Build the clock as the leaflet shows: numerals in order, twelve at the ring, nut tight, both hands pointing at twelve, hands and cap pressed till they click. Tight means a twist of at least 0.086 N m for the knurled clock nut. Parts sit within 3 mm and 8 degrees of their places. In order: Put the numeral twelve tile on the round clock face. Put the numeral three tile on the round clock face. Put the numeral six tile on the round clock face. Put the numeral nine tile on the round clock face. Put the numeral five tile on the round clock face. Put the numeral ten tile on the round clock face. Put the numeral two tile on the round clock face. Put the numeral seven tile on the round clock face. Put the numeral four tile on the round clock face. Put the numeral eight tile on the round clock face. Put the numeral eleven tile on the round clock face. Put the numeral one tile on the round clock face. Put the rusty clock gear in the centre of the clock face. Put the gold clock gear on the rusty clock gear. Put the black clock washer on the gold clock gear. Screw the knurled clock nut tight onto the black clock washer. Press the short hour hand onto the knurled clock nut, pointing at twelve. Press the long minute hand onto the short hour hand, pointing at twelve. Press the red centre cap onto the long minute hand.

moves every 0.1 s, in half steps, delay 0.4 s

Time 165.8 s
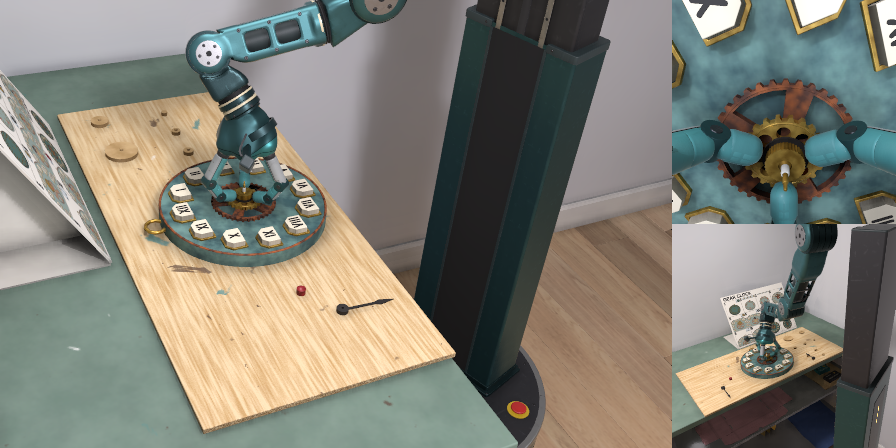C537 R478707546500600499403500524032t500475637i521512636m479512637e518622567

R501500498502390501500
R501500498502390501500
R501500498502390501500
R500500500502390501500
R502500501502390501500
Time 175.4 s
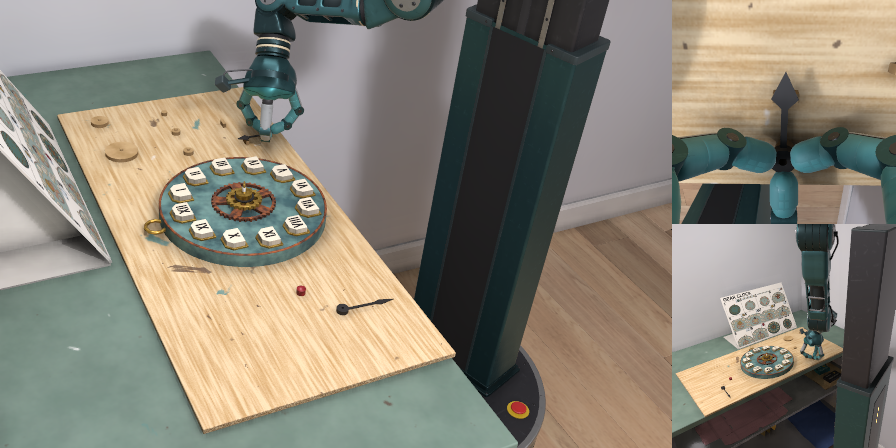C537 R484713604500600500504500600012t500485636i512507636m488507636e541633594

R491444405
R490454389
R488466384498502499500
R487474381497504501500
R487482381497504501500
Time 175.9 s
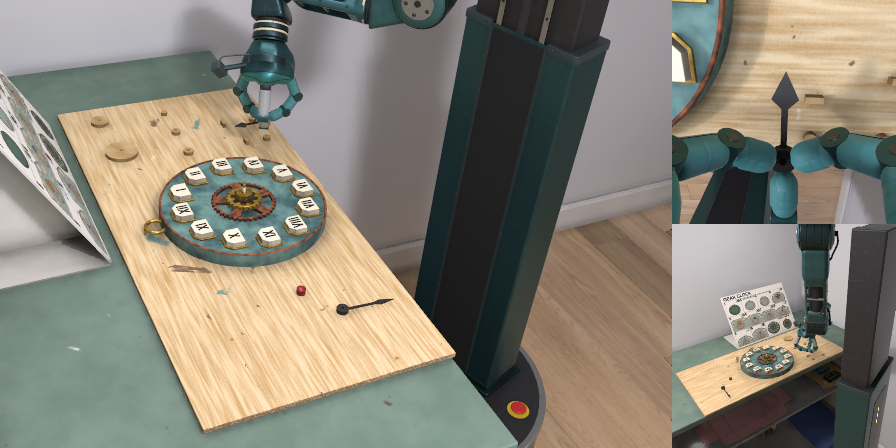C537 R483701594500600501503499600012t500485636i512507636m488507636e544634590

R489490382497504501500
R489498391
R491508405
R492518433497498501500
R495522466
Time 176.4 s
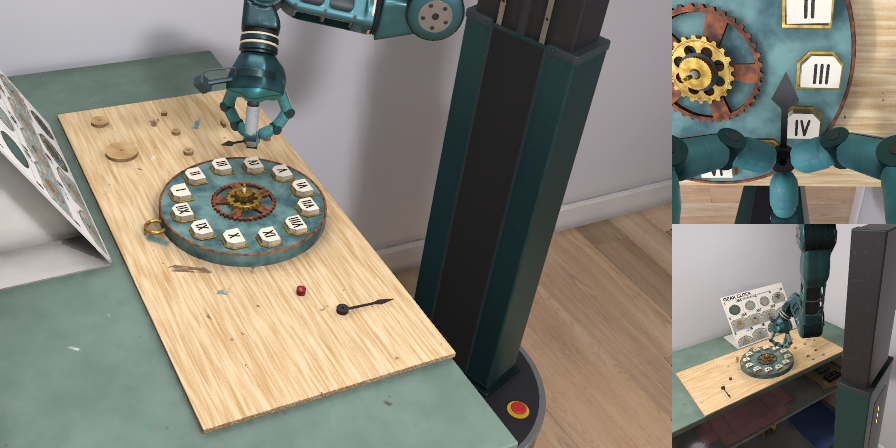C537 R480693561500600501505499600012t500485636i512507636m488507636e546635581

R496518491
hold
R499502502
hold
hold
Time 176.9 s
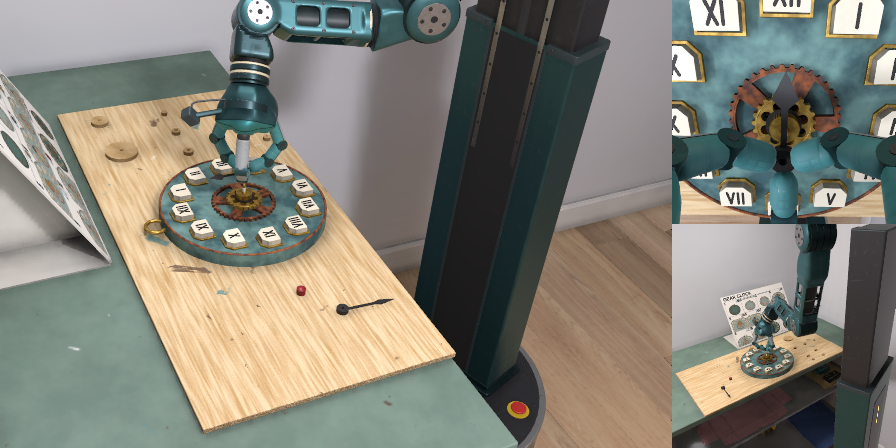C537 R478697545500600500505500600012t500485636i512507636m488507636e543634578

R500504500500498500500i494495495m505496496
R502510501500496500500i494495495m505496496
R502516501i494495495m505496496
R500518500i494495495m505496496
R500518500i494495495m505496496
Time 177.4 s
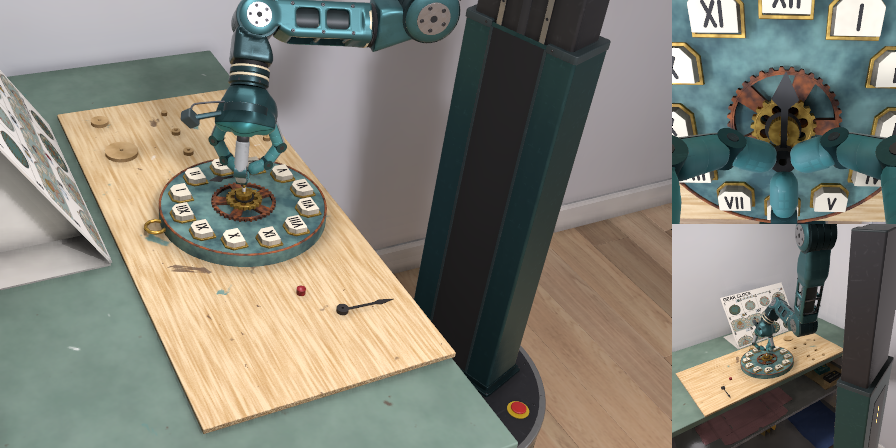C537 R478697546500600499504501600012t500485636i512507636m488507636e543634578

R500518500i494495496m505495497
R500516500i494495496m505495497
R500512500i494495495m505495496
R500506500i494495495m505495496
Ri494495495m505495496
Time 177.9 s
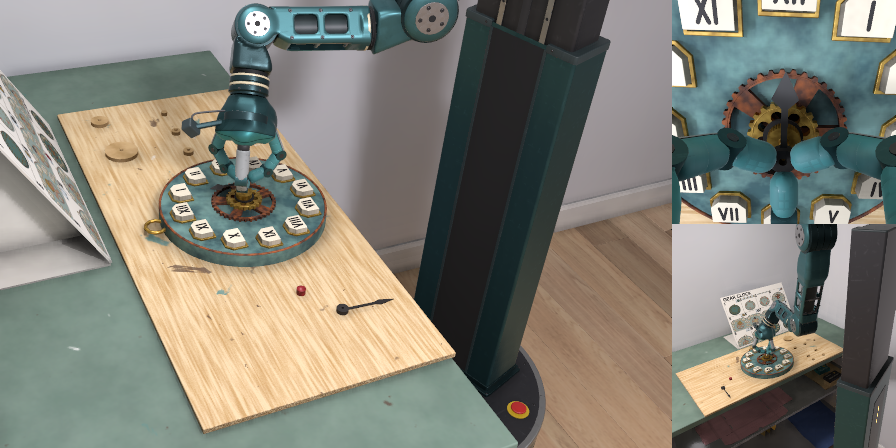C537 R478702546500600499503501600012t500485636i512507636m488507636e542634578

Ri494495495m505495496
Ri494495495m505495496
Ri495495495m505495496
Rt500507496i492493493m507494494
R500502500t500512491i485489486m514490487
R500506500t500517487i479486479m520487480
R500510500t500517486i479486478m521486480
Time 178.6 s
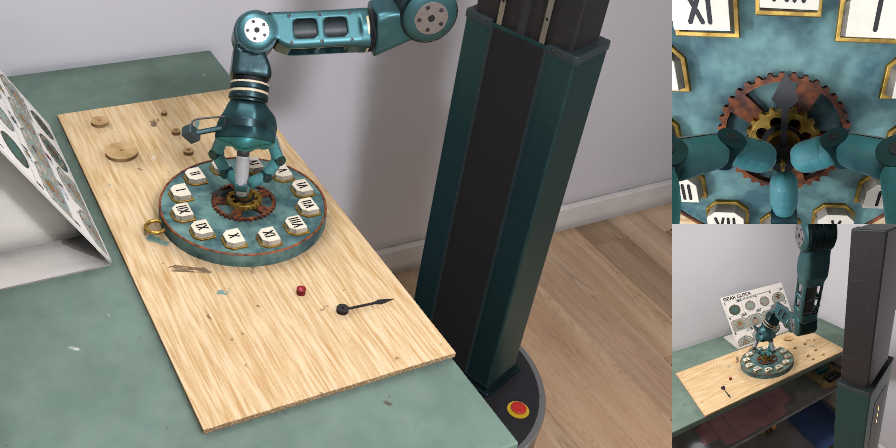C537 R478703546500600499503501600012t500485636i512507637m488507636e542634578

R500512500i479486478m521486480
R500516500i479486478m521486480
R500520500t500517487i479486479m521486481
R500520500i479486479m521486481
hold
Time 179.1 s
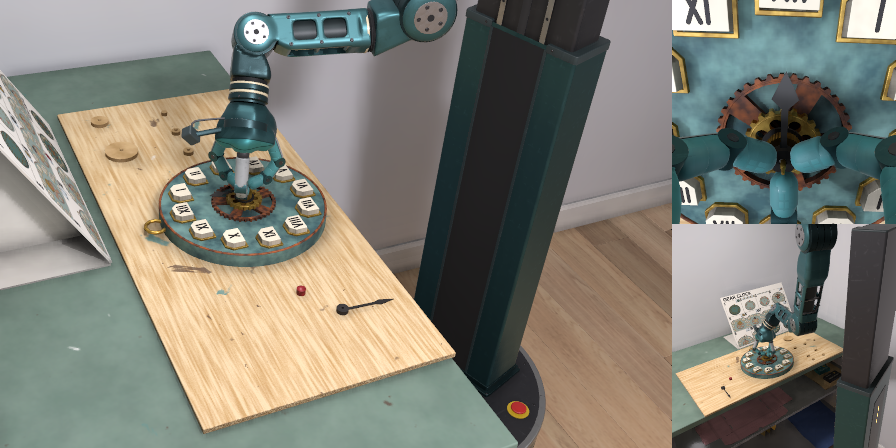C537 R478704546500600499503501600012t500485636i512507636m488507636e542634578

hold
R500510500
R500504500
R500500500m522487480
R500496500
hold
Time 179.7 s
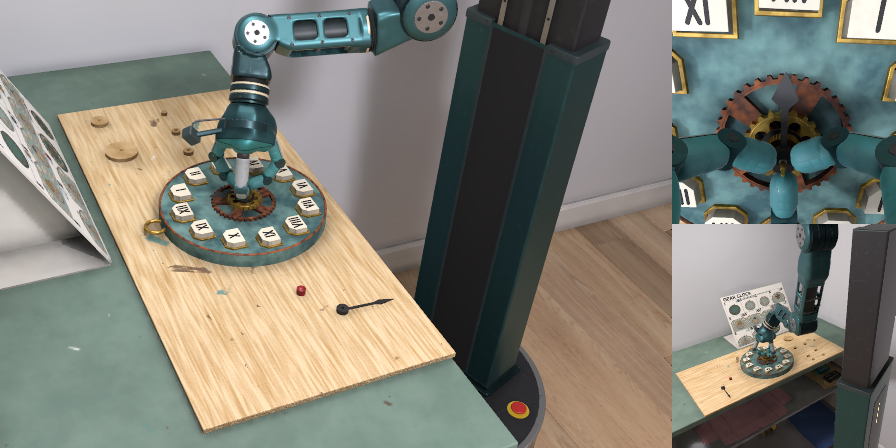C537 R478704546499600499503501600012t500485636i512507636m488507636e542634578

hold
R500498500t500513490i482490484m517490485
R500500500t500505497i493496496m507496496
Rt500499500i501500500m499500500
Rt500498500i501501500
Rt500497500i502501500m498501500
R501500498t500497500i503502500m497502500
